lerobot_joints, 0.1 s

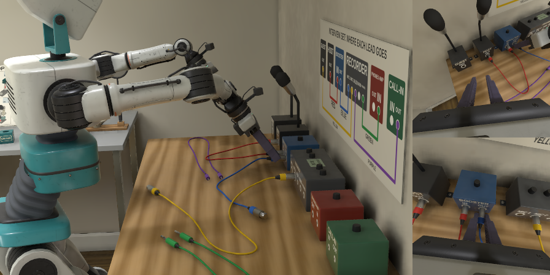R joints 96 11 -111 68 -114 70 90, 679 -122 42, 54 -24 -81, -41 -91 0, 19. L joints 86 41 -74 70 -86 63 -17, 683 189 155, 46 -45 -76, -70 -72 1, 29. Torso joints 283. Base. Camera -215 -1595 598, 39 88 -27, 91 -42 -4
{"right_j1.pos": 95.8, "right_j2.pos": 11.2, "right_j3.pos": -111.2, "right_j4.pos": 68.4, "right_j5.pos": -114.5, "right_j6.pos": 70.0, "right_j7.pos": 90.2, "right_grip.pos": 15, "left_j1.pos": 85.9, "left_j2.pos": 40.7, "left_j3.pos": -74.0, "left_j4.pos": 70.4, "left_j5.pos": -85.9, "left_j6.pos": 62.8, "left_j7.pos": -17.2, "left_grip.pos": 22, "t1.pos": 282.8, "forward.pos": 0.0, "left.pos": 0.0, "turn_left.pos": 0.0}

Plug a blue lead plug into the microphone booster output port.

{"right_j1.pos": 95.0, "right_j2.pos": 10.8, "right_j3.pos": -111.2, "right_j4.pos": 64.8, "right_j5.pos": -114.7, "right_j6.pos": 68.4, "right_j7.pos": 87.9, "right_grip.pos": 0, "left_j1.pos": 85.8, "left_j2.pos": 40.4, "left_j3.pos": -74.1, "left_j4.pos": 69.8, "left_j5.pos": -85.9, "left_j6.pos": 62.9, "left_j7.pos": -17.5, "left_grip.pos": 22, "t1.pos": 282.7, "forward.pos": 0.2, "left.pos": 0.0, "turn_left.pos": 0.0}
